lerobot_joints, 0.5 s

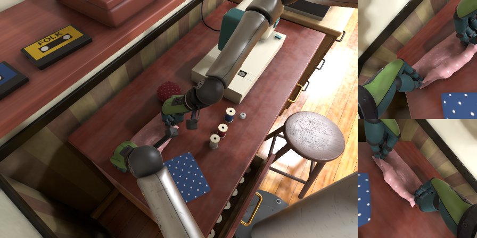R joints 74 24 -115 94 -152 54 -86, 542 -48 21, 0 0 -100, 99 15 0, 0, tips 16 51 120, 22 60 127, 4 49 123, -12 48 122, -28 50 109. L joints 25 21 -35 89 19 -64 20, 580 128 21, -1 0 -100, -97 26 1, 0, tips 13 -41 125, 22 -50 125, 4 -50 126, -13 -47 122, -28 -49 109. Camera 335 288 648, 27 -48 -83, -89 -46 -2
{"right_j1.pos": 74.4, "right_j2.pos": 24.3, "right_j3.pos": -115.3, "right_j4.pos": 93.8, "right_j5.pos": -152.5, "right_j6.pos": 54.4, "right_j7.pos": -86.1, "right_grip.pos": 0, "right_thumb_x.pos": 15.9, "right_thumb_y.pos": 50.6, "right_thumb_z.pos": 119.8, "right_index_x.pos": 21.8, "right_index_y.pos": 59.8, "right_index_z.pos": 127.0, "right_middle_x.pos": 3.6, "right_middle_y.pos": 48.7, "right_middle_z.pos": 123.4, "right_ring_x.pos": -12.2, "right_ring_y.pos": 47.7, "right_ring_z.pos": 121.8, "right_little_x.pos": -27.7, "right_little_y.pos": 49.6, "right_little_z.pos": 109.2, "left_j1.pos": 24.7, "left_j2.pos": 20.8, "left_j3.pos": -35.3, "left_j4.pos": 89.3, "left_j5.pos": 19.0, "left_j6.pos": -63.7, "left_j7.pos": 20.0, "left_grip.pos": 0, "left_thumb_x.pos": 13.3, "left_thumb_y.pos": -40.9, "left_thumb_z.pos": 125.1, "left_index_x.pos": 22.0, "left_index_y.pos": -49.7, "left_index_z.pos": 125.5, "left_middle_x.pos": 4.5, "left_middle_y.pos": -49.8, "left_middle_z.pos": 125.8, "left_ring_x.pos": -12.8, "left_ring_y.pos": -47.1, "left_ring_z.pos": 121.8, "left_little_x.pos": -27.8, "left_little_y.pos": -49.4, "left_little_z.pos": 109.4}

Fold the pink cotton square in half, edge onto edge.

{"right_j1.pos": 74.6, "right_j2.pos": 24.6, "right_j3.pos": -115.3, "right_j4.pos": 94.9, "right_j5.pos": -152.6, "right_j6.pos": 55.0, "right_j7.pos": -85.8, "right_grip.pos": 0, "right_thumb_x.pos": 20.7, "right_thumb_y.pos": 77.5, "right_thumb_z.pos": 102.5, "right_index_x.pos": 19.5, "right_index_y.pos": 31.2, "right_index_z.pos": 114.0, "right_middle_x.pos": 4.8, "right_middle_y.pos": 41.7, "right_middle_z.pos": 119.1, "right_ring_x.pos": -12.2, "right_ring_y.pos": 47.6, "right_ring_z.pos": 121.8, "right_little_x.pos": -27.6, "right_little_y.pos": 49.6, "right_little_z.pos": 109.2, "left_j1.pos": 24.7, "left_j2.pos": 20.8, "left_j3.pos": -35.4, "left_j4.pos": 89.1, "left_j5.pos": 18.9, "left_j6.pos": -63.7, "left_j7.pos": 20.0, "left_grip.pos": 0, "left_thumb_x.pos": 21.3, "left_thumb_y.pos": -85.5, "left_thumb_z.pos": 98.2, "left_index_x.pos": 17.8, "left_index_y.pos": -25.4, "left_index_z.pos": 112.5, "left_middle_x.pos": 5.0, "left_middle_y.pos": -37.5, "left_middle_z.pos": 119.0, "left_ring_x.pos": -12.8, "left_ring_y.pos": -47.4, "left_ring_z.pos": 121.8, "left_little_x.pos": -27.8, "left_little_y.pos": -49.4, "left_little_z.pos": 109.4}
